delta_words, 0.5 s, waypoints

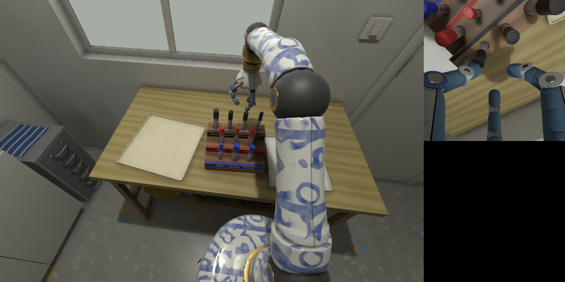R 130 509 587, -1 100 -1, -29 0 96, 40, tips 0 -28 147, 24 14 147, -24 14 147. Base. Camera 751, 0 79 61, 100 0 0

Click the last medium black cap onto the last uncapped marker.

R down 18 open 1t500500500i500500500m500500500 B500500500
